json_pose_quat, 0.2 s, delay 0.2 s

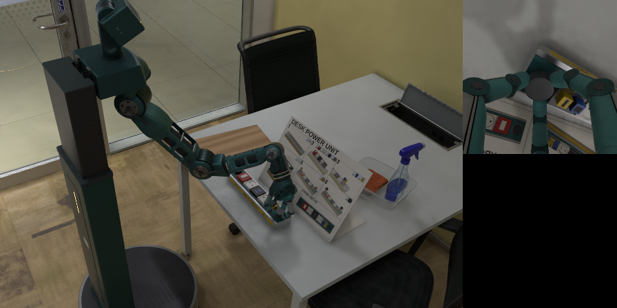R 444 -385 62, 1 0 -100, 4 100 0, 28, tips 0 -22 151, 19 11 151, -20 11 151. Base. Camera -441 -1307 1323, 45 64 -62, 83 -56 2
{"arm": {"position": [0.444, -0.385, 0.062], "rotation": [0.003, 0.018, 1.000, -0.002], "gripper": 0.028, "thumb": [0.000, -0.022, 0.151], "index": [0.019, 0.011, 0.151], "middle": [-0.020, 0.011, 0.151]}, "base": [0.000, 0.000, 0.000]}

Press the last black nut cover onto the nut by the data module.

{"arm": {"position": [0.444, -0.385, 0.056], "gripper": 0.013, "thumb": [0.000, 0.004, 0.136], "index": [-0.011, -0.008, 0.129], "middle": [0.011, -0.010, 0.129]}}
